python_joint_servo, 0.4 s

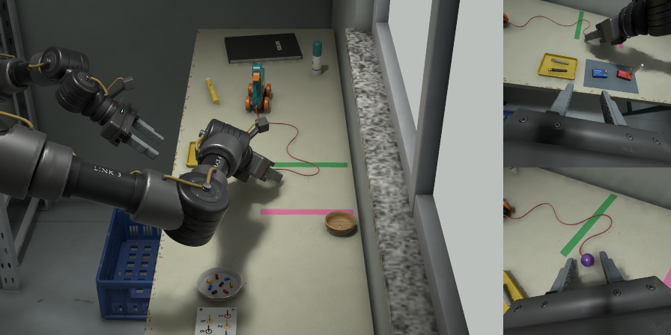R joints 58 39 -67 86 -38 -45 -82, 714 -277 21, 72 3 -70, 5 -100 0, 46. L joints 52 11 -60 103 -56 -50 -93, 546 -87 79, 50 -58 -64, -76 -65 0, 50. Torso joints 695. Camera -373 -1381 1103, 56 60 -57, 72 -69 -1
right.servo_j([1.010, 0.675, -1.167, 1.499, -0.669, -0.782, -1.426])
right.gripper.move(0.046)
left.servo_j([0.907, 0.192, -1.046, 1.804, -0.982, -0.873, -1.628])
left.gripper.move(0.050)
torso.move(0.695)

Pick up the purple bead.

right.servo_j([1.007, 0.670, -1.174, 1.482, -0.647, -0.774, -1.442])
